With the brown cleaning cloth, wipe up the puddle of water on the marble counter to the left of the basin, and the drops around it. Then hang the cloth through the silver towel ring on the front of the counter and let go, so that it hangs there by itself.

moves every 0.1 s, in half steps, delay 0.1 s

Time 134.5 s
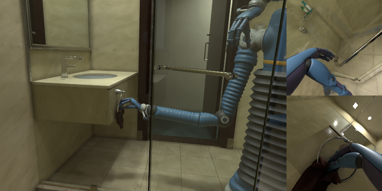C512 R459596586405532500468406489002t514528645i524545644m506546643r490542637e634603567 L599491464500600500581500559116t515527639i523389642m506389642r490388637e680438370

R500496500
hold
hold
R502496500
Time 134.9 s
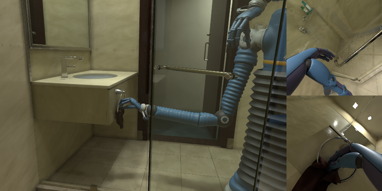C512 R458596586405532500468406489002t514528645i524545644m506546643r490542637e634603567 L599491464500600500581500559116t515527639i523389642m506389642r490388637e680438370

hold
hold
hold
hold
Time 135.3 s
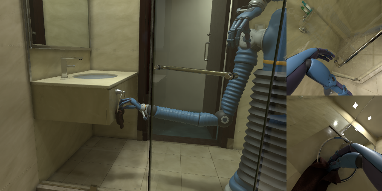C512 R458596586405532500468406489002t514528645i524545644m506546643r490542637e634603567 L599491464500600500581500559116t515527639i523389642m506389642r490388637e680438370

hold
hold
hold
hold
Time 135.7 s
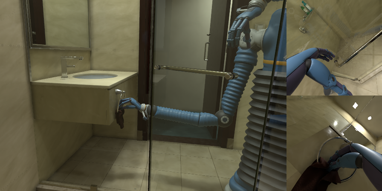C512 R458596586405532500468406489002t514528645i524545644m506546643r490542637e634603567 L599491464500600500581500559116t515527639i523389642m506389642r490388637e680438370

hold
R502498500500498498500
R504500501501496494500
R508500501502494490500e511506555
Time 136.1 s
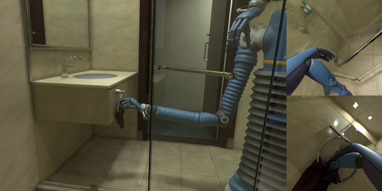C512 R459597586406534499466407488002t514528645i524545644m506546643r490542637e635603571 L599491464500600500581500559116t515527639i523389642m506389642r490388637e680438370

R510498502502494488500e514506575
R512496502502492488500
R514498500500490486500
R516496499500490486500t502520498
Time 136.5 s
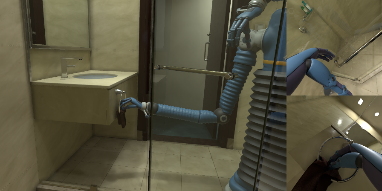C512 R461598586409542495459410486002t514528645i524545644m506546642r490542637e638604585 L599491464500600500581500559116t515527639i523389642m506389642r490388637e680438370

R519496497502490486500
R517496497502490486500
R515496496502490488500
R512496498500492490500
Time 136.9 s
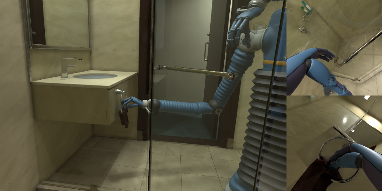C512 R464598586415551490451415482002t514528644i524544644m506546642r490542637e639598620 L599491464500600500581500559116t515527639i523389642m506389642r490388637e680438370

R512496498499494492500
hold
hold
hold
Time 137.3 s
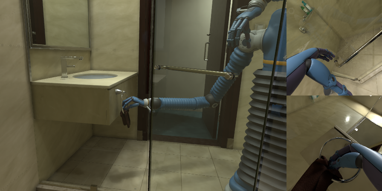C512 R466599585418555487448417480002t514528644i524544644m506546642r490542637e637589637 L599491464500600500581500559116t515527639i523389642m506389642r490388637e680439370

hold
hold
hold
hold
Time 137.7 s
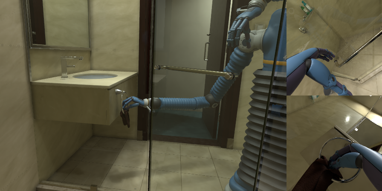C512 R466599585418555487448417480002t514528644i524544644m506546642r490542637e637589637 L599491464500600500581500559116t515527639i523389642m506389642r490388637e680439370

hold
hold
hold
hold
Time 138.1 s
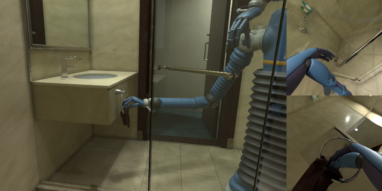C512 R466599585418555487448417480002t514528644i524544644m506546642r490542637e637589637 L599491464500600500581500559116t515527639i523389642m506389642r490388637e680439370

hold
hold
hold
hold
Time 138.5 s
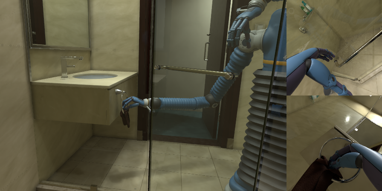C512 R466599585418555487448417480002t514528644i524544644m506546642r490542637e637590637 L599491464500600500581500559116t515527639i523389642m506389642r490388637e680439370

hold
Rt501514499i497491495m500497498r500503500
Rt499497500i500504500m500504500r501504500
Rr501504500
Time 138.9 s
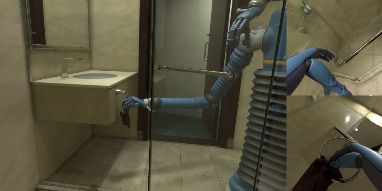C512 R466599585418555487448417480003t514528644i523545644m506546642r490543637e637590637 L599491464500600500581500559116t515527639i523389642m506389642r490388637e680439370

Ri499504500m499504500r501504500
Ri499504500m500504499r500504500
Ri499504500m500504499r500504500
Ri499504500m500504499r500504500
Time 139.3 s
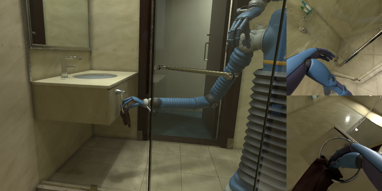C512 R466599585418555487448417480011t513526644i523552644m506553642r491549637e637589637 L599491464500600500581500559116t515527639i523389642m506389642r490388637e680439370

Ri499504500m500504499r500504499
Ri499504500m500504499r500504499
Ri499504500m500504499r500504499
Ri499504500m500505500r500504499
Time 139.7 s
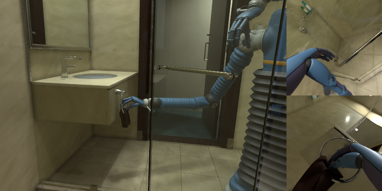C512 R466599585418555487448417480016t513526644i521557644m506557640r491554636e637589637 L599491464500600500581500559116t515527639i523389642m506389642r490388637e680439370

Ri500504500m500505501r499505500
Ri500504500m500506501r499505500
Ri501504500m500506501r500506501
Ri500504499m500506500r500506501
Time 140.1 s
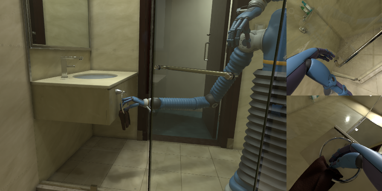C512 R466599585418555487448417480022t513526644i521562644m506565641r490560636e637589637 L599491464500600500581500559116t515527639i523389642m506389642r490388637e680439370

Ri500504499m500506500r500506501
Rt500499500i500504499m500506500r500506501
Ri501504499m500506501r500506500
Ri501504500m500507501r500506500
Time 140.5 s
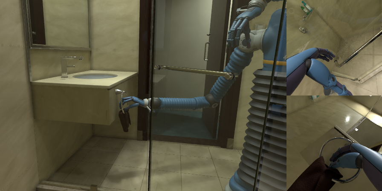C512 R466599585418555487448417480028t513526644i521566643m506571641r490567637e637589637 L599491464500600500581500559116t515527639i523389642m506389642r490388637e680439370

Ri501505500m500507501r500506500
Ri500506500m500506500r499506500
Ri500505500r499506500
Ri500506500
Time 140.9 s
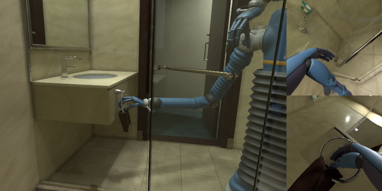C512 R466599585418555487448417480035t513526644i522572642m506579642r490575637e637589637 L599491464500600500581500559116t515527639i523389642m506389642r490388637e680439370

Ri501506500r500502500
Ri501505500
hold
hold
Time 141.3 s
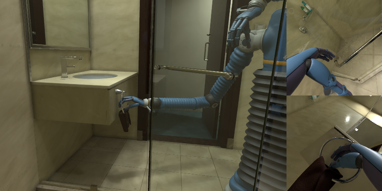C512 R466599585418555487448417480039t513526644i523579642m506580642r489578637e637589637 L599491464500600500581500559116t515527639i523389642m506389642r490388637e680439370

Ri500501500
hold
hold
hold
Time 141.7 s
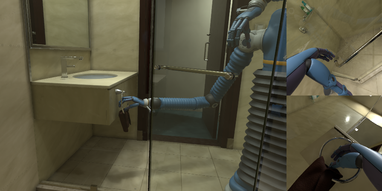C512 R466599585418555487448417480039t513526644i523580642m506580642r489578637e637589637 L599491464500600500581500559116t515527639i523389642m506389642r490388637e680439370

R502492500
R502490500
R502488498
R504488499
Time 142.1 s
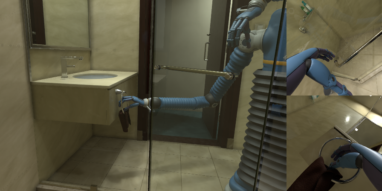C512 R466598585418555487448417480039t513526644i523580642m506580642r489578637e637589638 L599491464500600500581500559116t515527639i523389642m506389642r490388637e680439370

R504486499500500502500
R504486499499502504500
R504484499497502506500
R504482501497502508500
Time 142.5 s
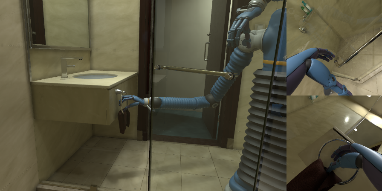C512 R466596585416553487450416481040t513525644i523580642m506580642r489578637e638591635 L599491464500600500581500559116t515527639i523389642m506389642r490388637e680439370

R506482499497502508500
R508482499496502510500
R510480502496504510500
R510484500496504510500
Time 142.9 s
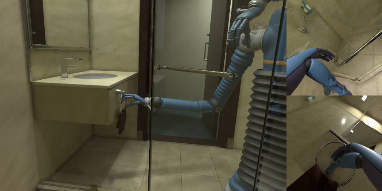C512 R468592585413547487454412484040t513525644i523580642m506580642r489578637e643598622 L599491464500600500581500559116t515527639i523389642m506389642r490388637e680439370

R510486500497502508500
R509490497497502506500e511522425
Re505514448
Re501508472
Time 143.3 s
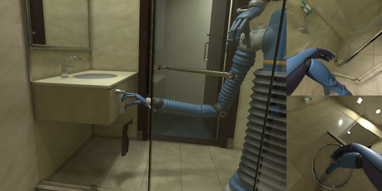C512 R469591585411544487458410487040t513525644i523580642m506580642r489578637e645602611 L599491464500600500581500559116t515527639i523389642m506389642r490388637e680438370

R502494500e498502489
Re499502494
Re499500494
Re499502494
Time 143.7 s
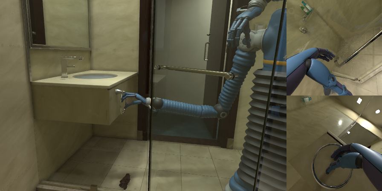C512 R469591585411544488458410487040t513525644i523580642m506580642r489578637e645602608 L599491464500600500581500559116t515527639i523389642m506389642r490388637e680438370

Re497500493
R502496500e499502494
Re497502491
hold
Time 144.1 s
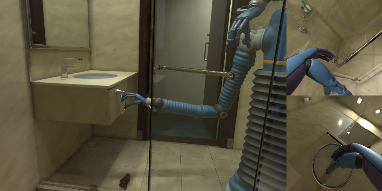C512 R469591585411544488458410487040t513525644i523580642m506580642r489578637e645602608 L599491464500600500581500559116t515527639i523389642m506389642r490388637e680438370

R506494499t502486500i500491500m500491500r500494500
R527494498498502498500t502483500i500495500m500494500r500498500
R551494500499506496500t501482499i500500499m501500500r500502500
R575500500499508492500t500487499i500508500m500508500r500509500
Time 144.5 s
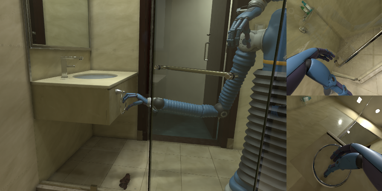C512 R472591585411545488457411488047t515512644i523574642m506574642r489574637e647602612 L599491464501600500581500559116t515527639i523389642m506389642r490388637e680438370

R583506500498510488500t500488498i500510500m500510500r500510500
R569514501497512479500t500489498i500511500m500511500r500511500
R548524502497512471500t500489498i500511500m500511500r500511500
R538532504497514467500t500490501i500511500m500511500r500511500
